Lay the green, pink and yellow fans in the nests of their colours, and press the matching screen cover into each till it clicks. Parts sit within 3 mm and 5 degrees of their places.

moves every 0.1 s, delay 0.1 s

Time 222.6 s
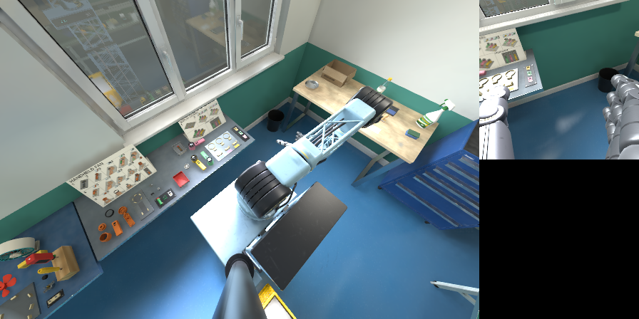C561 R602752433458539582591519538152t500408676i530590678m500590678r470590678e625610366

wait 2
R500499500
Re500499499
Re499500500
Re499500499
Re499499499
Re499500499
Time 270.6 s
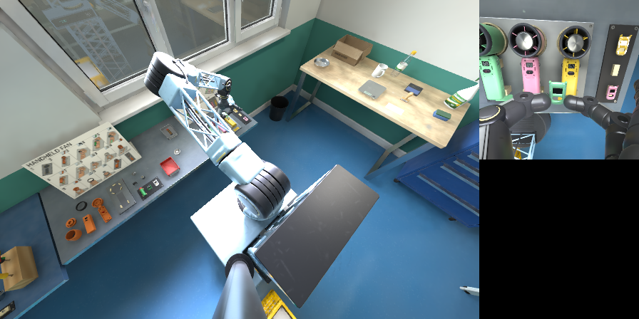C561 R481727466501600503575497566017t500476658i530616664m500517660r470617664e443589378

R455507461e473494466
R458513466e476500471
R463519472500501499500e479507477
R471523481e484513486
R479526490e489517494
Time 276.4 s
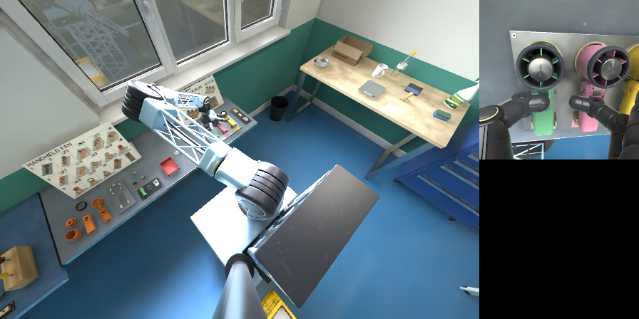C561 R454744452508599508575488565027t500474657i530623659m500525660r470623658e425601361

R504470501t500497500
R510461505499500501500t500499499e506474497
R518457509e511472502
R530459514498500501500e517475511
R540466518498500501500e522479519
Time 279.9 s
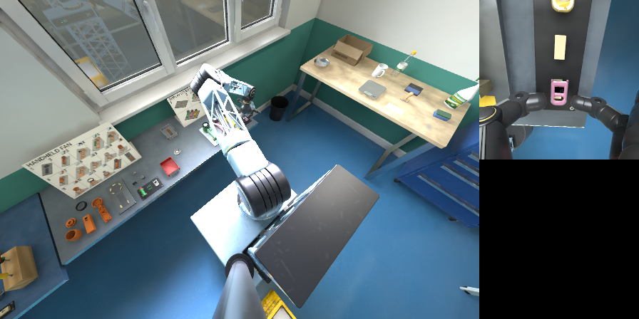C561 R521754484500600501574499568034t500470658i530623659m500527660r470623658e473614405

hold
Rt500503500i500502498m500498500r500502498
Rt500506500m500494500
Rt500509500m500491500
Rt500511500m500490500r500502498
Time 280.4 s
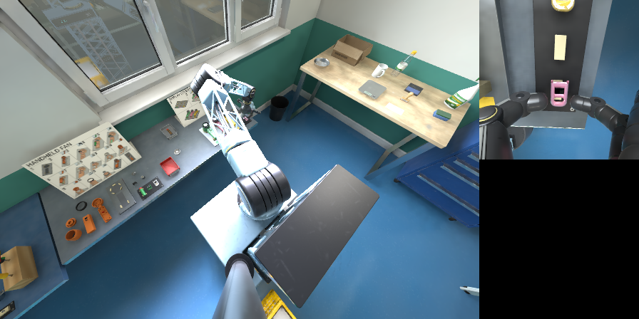C561 R521754484500600501574499568030t500472658i530622659m500525660r470623659e474614405

Rt500500499i500502498m500498499r500501499
Rt500498499i500499500m500499499r500499500
Rt500499499i500499501m500498499r500499501
hold
Ri500501499r500501499
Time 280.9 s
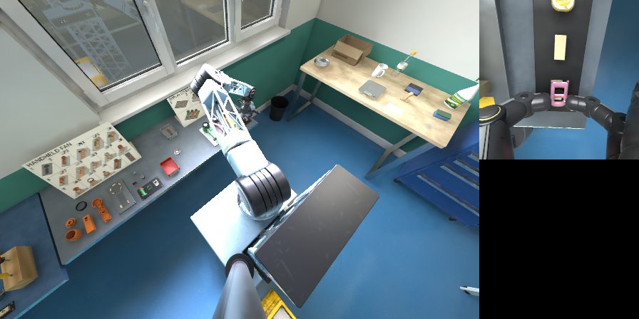C561 R521755484500600501574499568019t500477658i530618662m500519660r470619662e474614405

Rt500502499
Rm500498499
Ri500498501r500498501
R500497499i500498502r500497502
R500491499i500497502r500497502
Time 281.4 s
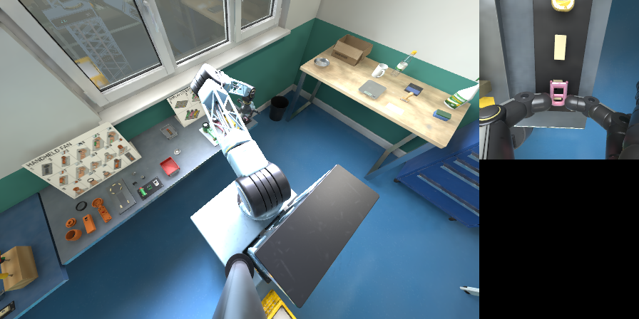C561 R521754484500600501574499568017t500477658i530618663m500518660r470618663e474614405

R498483499e495490497
R495475498i500501499e490484493
R486470493
R476467486500501499500
R465469481
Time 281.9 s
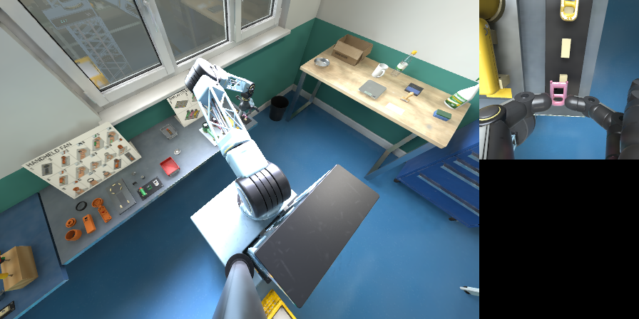C561 R518744482500600501574499568017t500477658i530615665m500518660r470616664e470607402

R456473476e464474473
R451478474e462478470
R449483473e463480468
R448488474500500499500e466482468
R447494474e467489469
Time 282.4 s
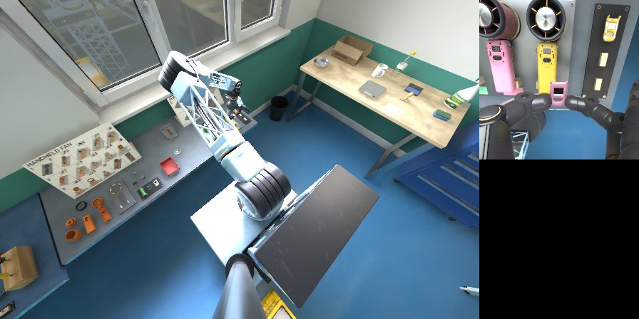C561 R495732469501600502574498567017t500477658i530616664m500518660r470616664e453594389

R448501477e469496471
R452509481e473504476
R462516488500500500500
R474520495
R485520500500501500500
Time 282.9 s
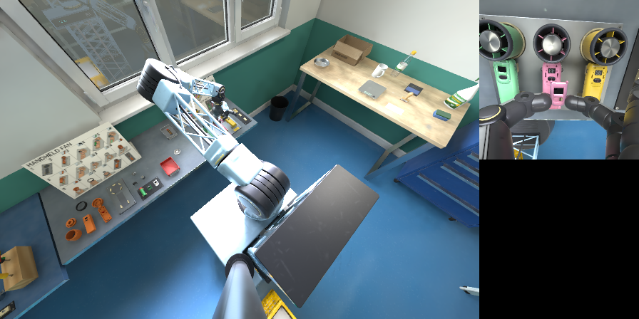C561 R472735460502600502574497567017t500477658i530616664m500518660r470616664e439592375

R492516503
R496510502
R499504501501500500500
hold
hold
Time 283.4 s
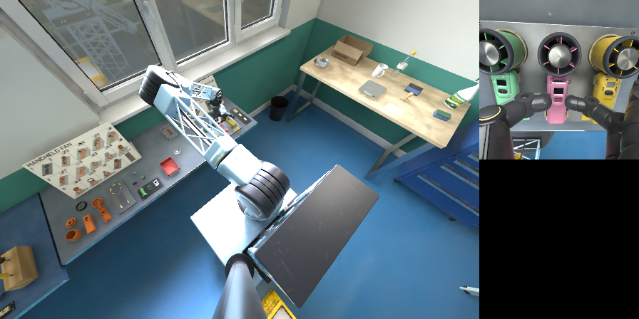C561 R469741461502600503575496566017t500477658i530616664m500518660r470616664e437598376

hold
R499500501
R498501501
R498503501
R498504501
R499504500
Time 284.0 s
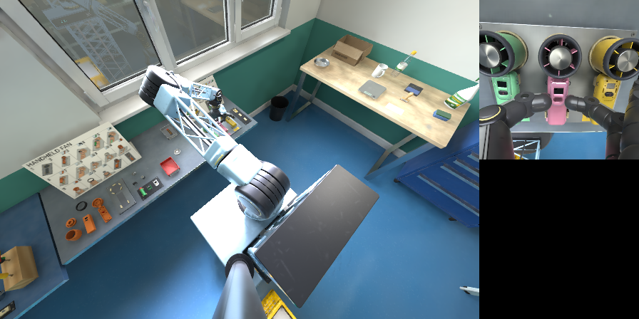C561 R468742461502600503575496566017t500477658i530616664m500518660r470616664e437598376

R500504500
R500505500
R500504500
R500504500
hold
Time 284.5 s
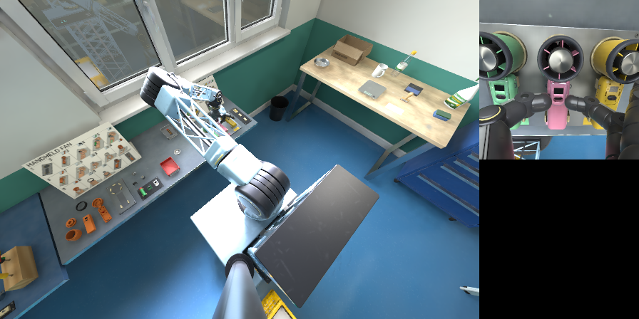C561 R468744461502600503575496566017t500477658i530617664m500518660r470616664e437600376

hold
hold
R500501499t500501500
Ri500501499m500499500
R500502500t500499500i500501500m500501500
R500501500
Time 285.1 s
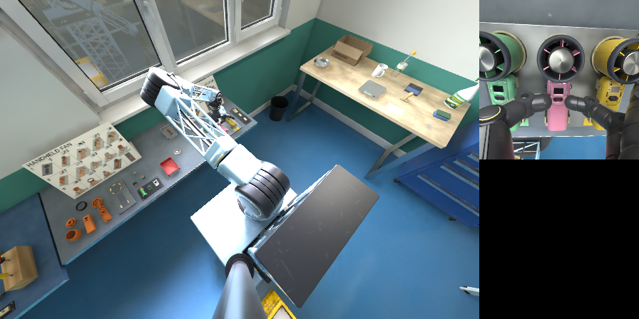C561 R468745461502600503575496566017t500477658i530617663m500518660r470616664e437600376

Rt500498500m500502500
Rt500498500i500500501m500502500
Rt500496500i500499501m500504500
Rt500497500i500498502
Ri500499501
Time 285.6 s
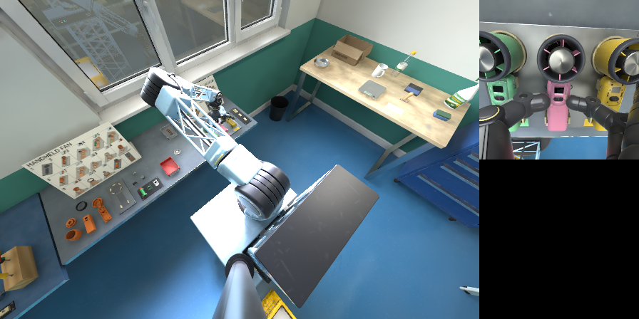C561 R468745461502600503575496566023t500475658i530618663m500521660r470616664e437600376

hold
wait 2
R500497500e497502497
R500494500500500499500i500499501e497500497
R501492502e497498496
R502492505501500498500i500503498m500501500r500504497
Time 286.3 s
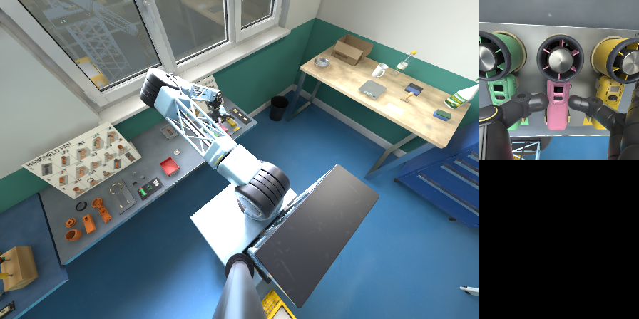C561 R468744461503600503575496566027t500473658i530618663m500523660r470616664e436600376

R503495507502500498500i500505495r500506495
R503497508502500497500i500506495m500501500r500507495
R505499509502500497500m500501500r500505496
R505501509502500498500
R504504508502500498500i500503497r500501499
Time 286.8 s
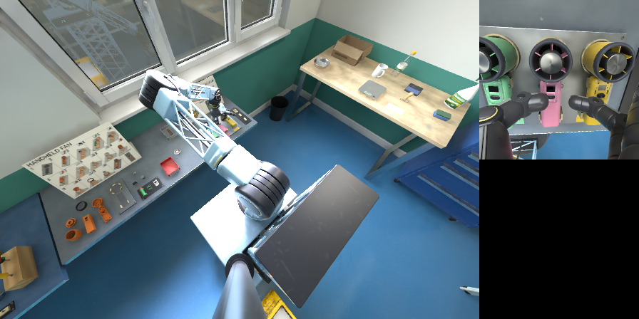C561 R470741464507600506575491566028t500473658i530621660m500524660r470623658e435601375

R502506506502500498500i500502498
R501507503t500501500
R501507501i500504497
R501505500
R500505500i500502498
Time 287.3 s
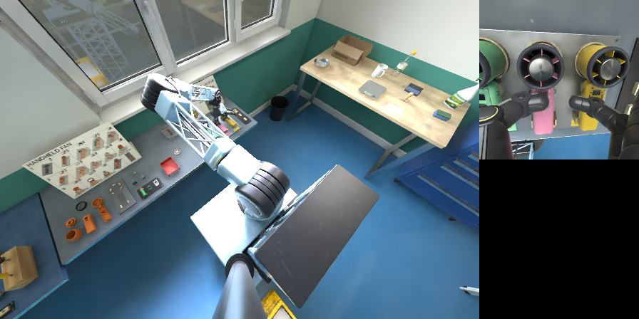C561 R471744467509599508575488565028t500473657i530623659m500524660r470624657e435604375

hold
R501504500t500499502
hold
hold
R501498500t500498503
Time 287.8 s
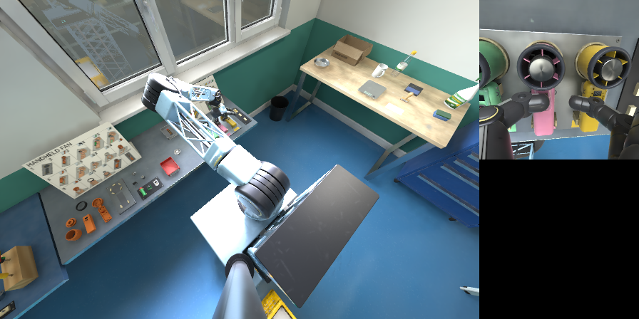C561 R471744467508599508575489566027t500474656i530625657m500524660r470624657e435604376

R501491500t500496503m500502500
R501481499t500495502m500503500
R503470498500500500500t500497500e499480493
R506461499499500501500t500499499e501475493
R510454500e505470495
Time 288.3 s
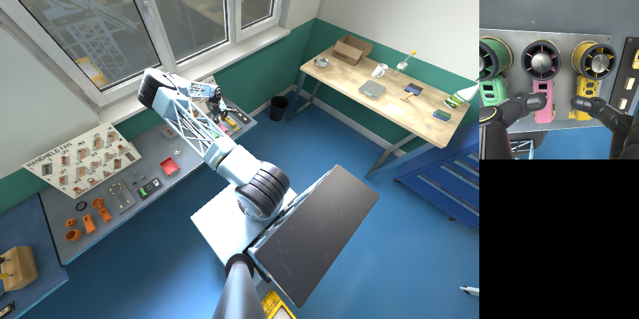C561 R472735467509599508575488566034t500470659i530625657m500527660r470624657e435599374

R515450503499500501500e509467497
R520449507499500501500e513469500
R527456517498500501500e519479510
R532468527498500501500e524491520
R532492536498500501500e528509531
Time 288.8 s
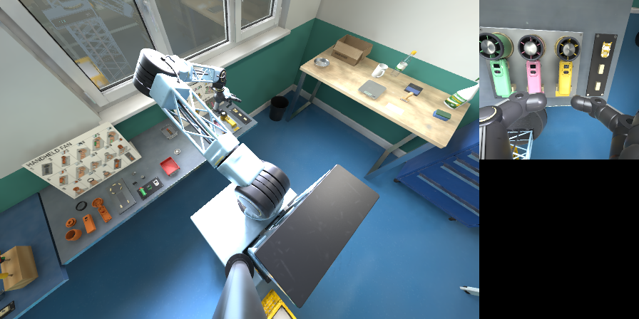C561 R481712472506600506575491566034t500470658i530625657m500527660r470624657e440584374

R529516539498500501500e529526537
R522534539e528538538
R518541537499499502500e528542535
R514545534e528544532
R512547533500500502500e528546528
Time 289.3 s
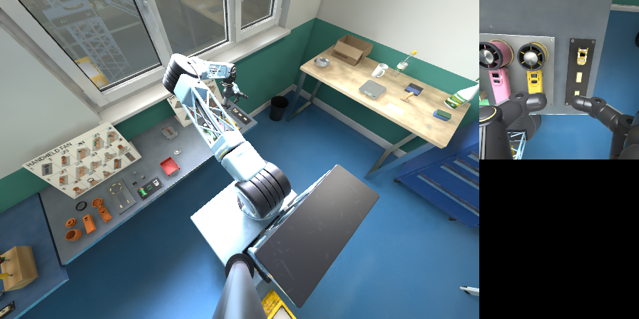C561 R494723490504600503574495567034t500470658i530625657m500527660r470624657e454597391

R509546530e527544524
R507541526500500502500e527542521
R506533522
R505526518501500502500
R504518513501500502500
